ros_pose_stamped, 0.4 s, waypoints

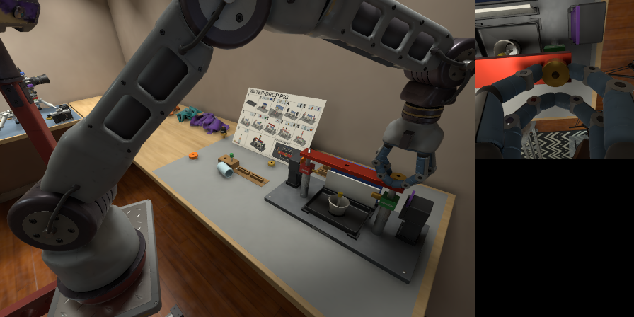R 963 -159 970, 1 0 -100, 32 -95 0, 24, tips 18 -19 145, 18 21 146, -18 5 140, -18 -5 140. Base. Camera 489 -401 1291, 30 80 -52, 92 -38 -6
pose: {position: {x: 0.9631, y: -0.1588, z: 0.9695}, orientation: {x: 0.986, y: 0.164, z: 0.007, w: 0.001}}
gripper: {position: 0.0241}
thumb: {thumb_x: 0.0183, thumb_y: -0.0188, thumb_z: 0.1453}
index: {index_x: 0.0184, index_y: 0.0213, index_z: 0.1460}
middle: {middle_x: -0.0184, middle_y: 0.0048, middle_z: 0.1402}
ring: {ring_x: -0.0184, ring_y: -0.0048, ring_z: 0.1402}
base: {forward: 0.0000, left: 0.0000, turn_left: 0.000}

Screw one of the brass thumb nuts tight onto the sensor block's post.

pose: {position: {x: 0.9607, y: -0.1524, z: 0.9706}, orientation: {x: 0.999, y: -0.043, z: 0.006, w: -0.001}}
gripper: {position: 0.0091}
thumb: {thumb_x: 0.0182, thumb_y: 0.0124, thumb_z: 0.1285}
index: {index_x: 0.0184, index_y: -0.0247, index_z: 0.1180}
middle: {middle_x: -0.0184, middle_y: -0.0210, middle_z: 0.1234}
ring: {ring_x: -0.0184, ring_y: 0.0210, ring_z: 0.1234}
